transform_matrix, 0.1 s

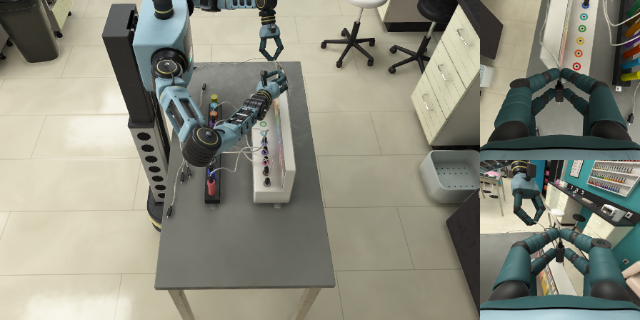R 447 -53 318, 44 88 -15, 88 -40 27, 0, tips 18 -8 129, 19 7 128, -19 12 131, -19 -12 131. L 441 138 252, 13 -58 -80, -99 -15 -4, 0, tips 19 8 129, 19 -7 129, -19 -13 130, -19 11 131. Base. Camera 289 -1135 1306, 1 58 -82, 100 -1 0
right matrix: -0.178 0.879 0.443 0.447 0.246 -0.396 0.885 -0.053 0.953 0.267 -0.145 0.318; gripper: 0.000; thumb: 0.018 -0.008 0.129; index: 0.019 0.007 0.128; middle: -0.019 0.012 0.131; ring: -0.019 -0.012 0.131
left matrix: 0.098 -0.987 0.126 0.441 -0.800 -0.153 -0.580 0.138 0.592 -0.043 -0.805 0.252; gripper: 0.000; thumb: 0.019 0.008 0.129; index: 0.019 -0.007 0.129; middle: -0.019 -0.013 0.130; ring: -0.019 0.011 0.131
base: 0.000 0.000 0.000

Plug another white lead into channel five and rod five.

right matrix: -0.203 0.892 0.404 0.386 0.026 -0.408 0.913 -0.052 0.979 0.196 0.060 0.316; thumb: 0.018 0.011 0.118; index: 0.019 -0.020 0.109; middle: -0.019 -0.025 0.106; ring: -0.019 0.024 0.106
left matrix: 0.075 -0.989 0.127 0.413 -0.747 -0.140 -0.650 0.110 0.661 -0.046 -0.749 0.251; thumb: 0.019 -0.012 0.117; index: 0.019 0.022 0.109; middle: -0.019 0.023 0.107; ring: -0.019 -0.025 0.106
